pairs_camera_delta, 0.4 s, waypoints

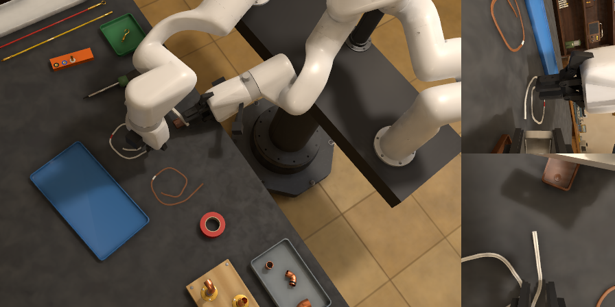R -208 -29 1286, -12 35 93, 81 58 -11, 13. L -95 -95 1317, -88 48 -2, -20 -40 -89, 24. Camera 1247, 13 -37 -92

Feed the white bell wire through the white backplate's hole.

R: position x=+0 y=+9 z=+16 rotation rx=-0.2 ry=-0.1 rz=+0.0 | L: position x=+0 y=+0 z=+0 grip=-24
